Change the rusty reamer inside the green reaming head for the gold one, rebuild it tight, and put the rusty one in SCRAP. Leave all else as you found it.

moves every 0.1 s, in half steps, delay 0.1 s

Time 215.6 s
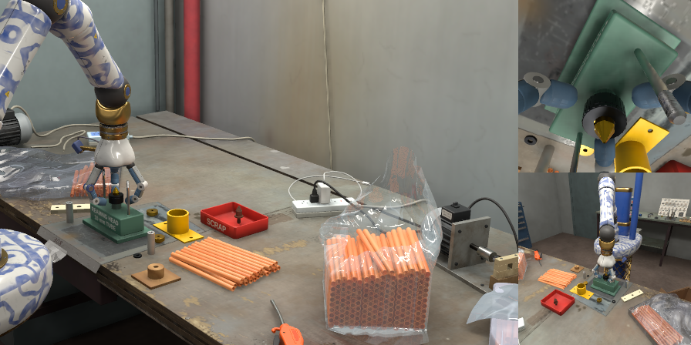C519 R428662682500600500576500565047t500468633i528516632m473516633e408547624

R543500486
R549500493
R536500507
R516500514
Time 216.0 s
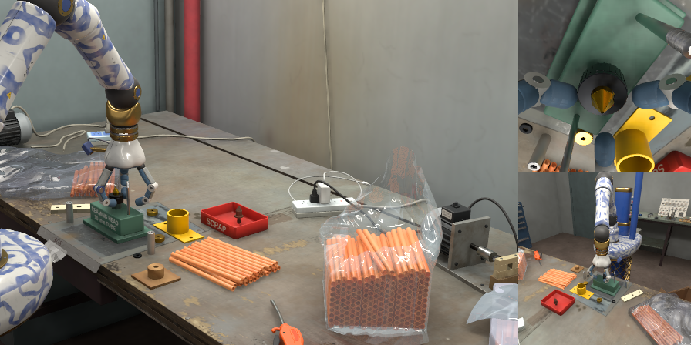C519 R435662680500600500576500565047t500468633i528516632m473516633e411548623

R499500513
R480498506
R465498504
R458498516
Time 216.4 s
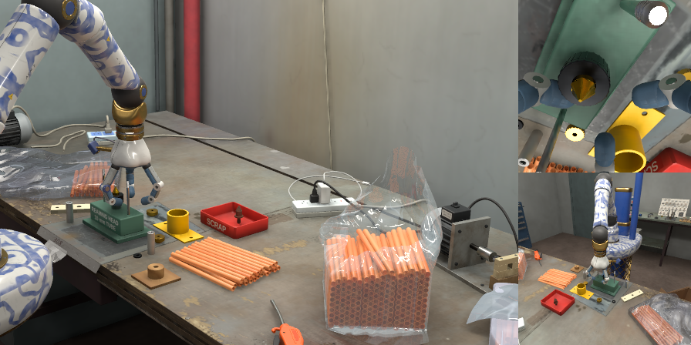C519 R436662682500600500576500565047t500468633i528516632m473516633e411549624

R465500530t500502499
R485500539
R500500539t500504498
R495500522
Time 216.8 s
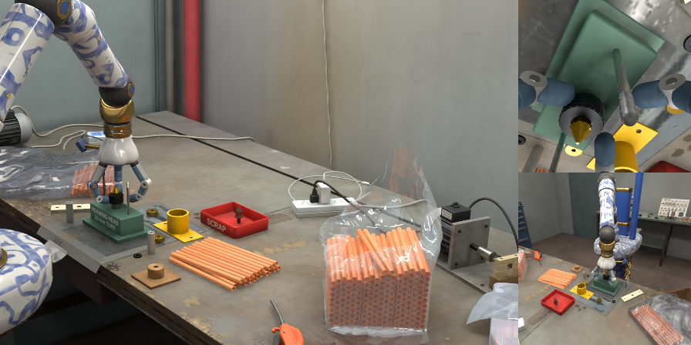C519 R429662687500600500576500565049t500466634i528516632m473516633e408550627

R485500500t500505498
R489498469
R507498449t500499500
R532498451t500498501
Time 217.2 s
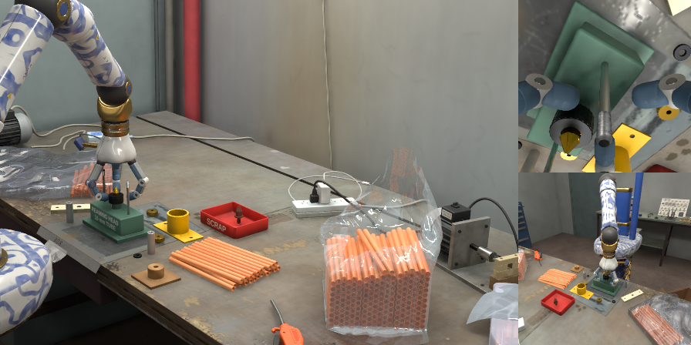C519 R427662687500600500576500565046t500470632i528516632m473516633e408549627

R550500470
R543500497
R520500513
R489500515
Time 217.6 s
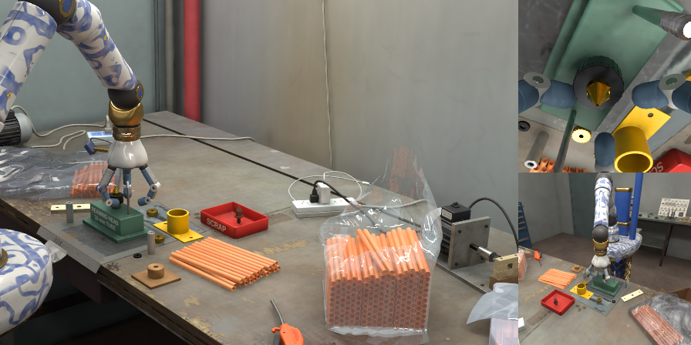C519 R436662681500600500576500565047t500468633i528516632m473516633e411548623

R471500507
R460498517
R464500532
R485500539t500503499
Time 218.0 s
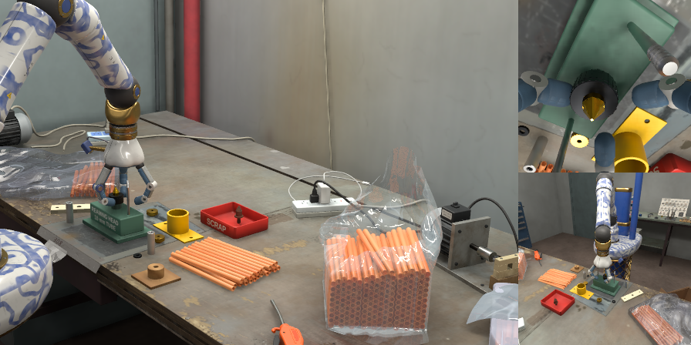C519 R432662683500600500575500566048t500466633i528516632m473516633e409548625

R500500539
R494500524t500505498
R484500502
R489498469
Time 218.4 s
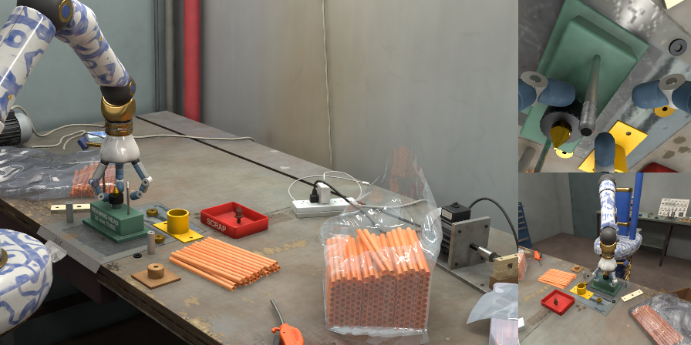C519 R429662690500600500576500565047t500468633i528516632m473516633e408551629

R507498449t500499500
R532498451
R550500470
R543500497
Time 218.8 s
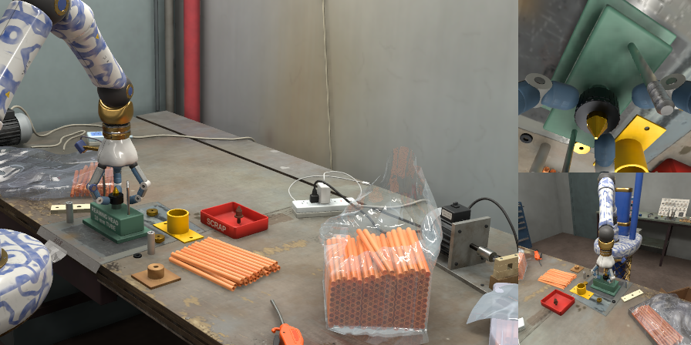C519 R430662682500600501576500565046t500469632i528516632m473516633e409547624

R520500513
R489500515
R469500506
R460498517t500500501
